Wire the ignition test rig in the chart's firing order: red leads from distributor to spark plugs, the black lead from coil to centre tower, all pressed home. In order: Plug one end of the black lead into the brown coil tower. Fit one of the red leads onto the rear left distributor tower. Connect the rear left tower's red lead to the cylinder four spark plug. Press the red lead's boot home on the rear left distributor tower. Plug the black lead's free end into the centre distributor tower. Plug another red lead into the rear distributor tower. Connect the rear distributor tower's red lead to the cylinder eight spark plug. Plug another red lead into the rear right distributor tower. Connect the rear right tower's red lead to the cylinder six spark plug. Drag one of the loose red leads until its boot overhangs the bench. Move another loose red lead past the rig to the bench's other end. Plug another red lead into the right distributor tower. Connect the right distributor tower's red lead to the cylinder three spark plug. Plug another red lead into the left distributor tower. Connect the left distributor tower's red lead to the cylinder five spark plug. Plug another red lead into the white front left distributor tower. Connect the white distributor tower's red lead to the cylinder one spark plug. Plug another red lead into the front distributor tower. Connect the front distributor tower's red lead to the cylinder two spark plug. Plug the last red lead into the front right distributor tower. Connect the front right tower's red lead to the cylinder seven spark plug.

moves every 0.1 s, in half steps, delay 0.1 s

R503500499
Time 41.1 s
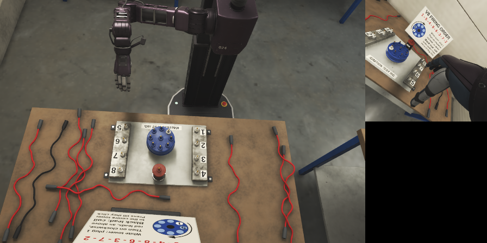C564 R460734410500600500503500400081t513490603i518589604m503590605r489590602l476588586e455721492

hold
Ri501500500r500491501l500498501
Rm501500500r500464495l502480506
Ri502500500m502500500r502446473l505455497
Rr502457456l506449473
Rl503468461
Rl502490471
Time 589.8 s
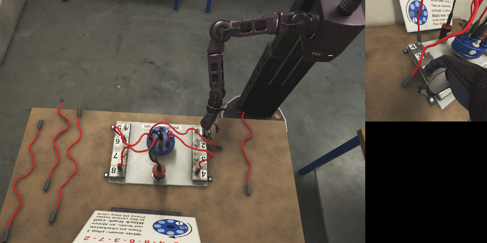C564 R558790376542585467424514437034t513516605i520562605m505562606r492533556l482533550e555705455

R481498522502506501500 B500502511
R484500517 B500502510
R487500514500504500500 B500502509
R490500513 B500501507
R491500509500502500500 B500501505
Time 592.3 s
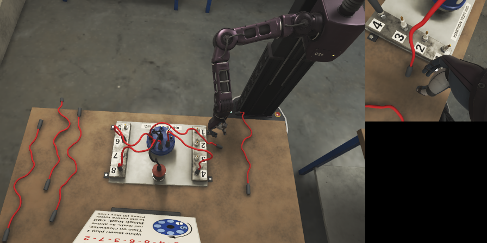C564 R567791378556579474422561516034t513516605i520562605m505562606r492533556l482533550e558707443

R513504499525532494500
R510506498525532494500
R509510495526532496500
R505510494525532498500
R502510490524530500500
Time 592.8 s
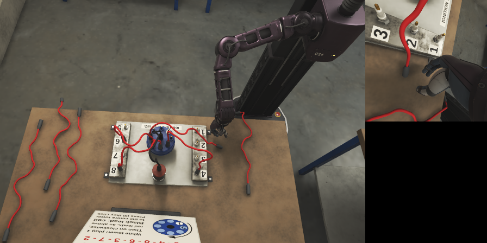C564 R569793377553581475433558547034t513516605i520562605m505562606r492533556l482533550e560710437

R501506494518520499500
R502504496509510500500
R502502501502504501500
hold
R503500503500500500500
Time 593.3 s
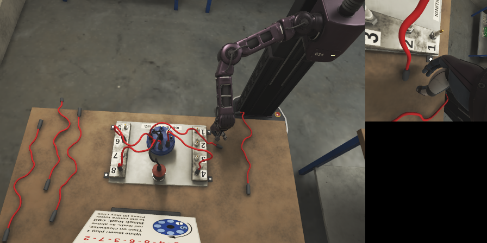C564 R568795376550583477440553560034t513516605i520562605m505562606r492533556l482533550e563713431

R502500501
hold
hold
hold
R495516478
R489534457498500499500
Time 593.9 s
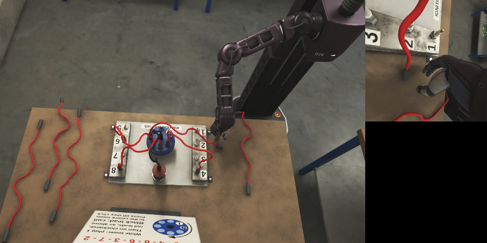C564 R568795376551583477440553560034t512516605i520562605m505562606r492533556l482533550e564714430

R487538450
R490528460
R493514477
R497506492
R500502500
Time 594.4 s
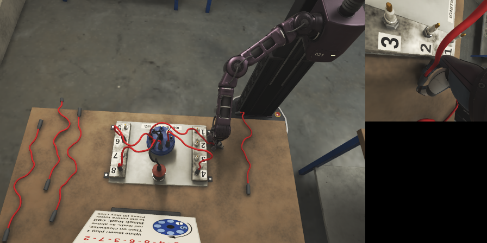C564 R566802366551583477441554560034t512516605i520562605m505562606r492533556l482533550e571720421

R504502502
hold
hold
hold
Rt501507500i498494500m498494500
Rt502517500i499493501m497492502
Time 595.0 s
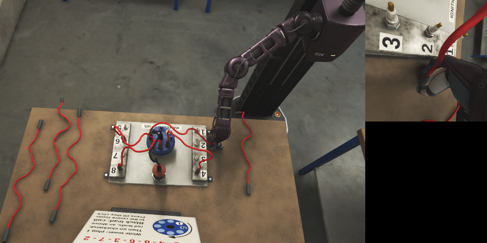C564 R566803366551583477440554560034t512516605i520562605m505562606r492533556l482533550e571720421

Ri499492501m498492501
Ri499492501m500490500
Rt500508499i499492500m501490498
Rt499510498i499490499m501488497
Rt499515495i499487496m501487495
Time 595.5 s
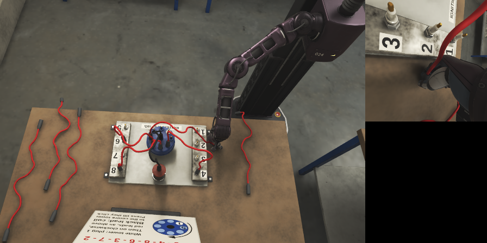C564 R566803366551583477440554560011t515528606i518552607m503552608r492533556l482533550e571720421

Rt499519493i499488496m500488496
Rt498519493
Rt498522492i499492498
Rt497523491
hold
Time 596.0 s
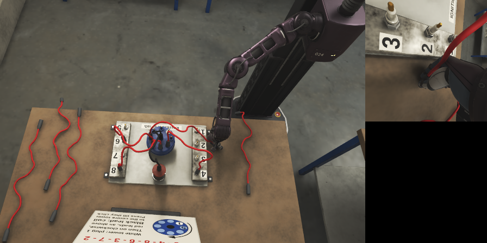C564 R566803366551583477440554560009t513528606i518549607m502551608r492533556l482533550e571720421

hold
hold
hold
Rt499503499i500496499m501494498
Rt501500500i500501500m500499500
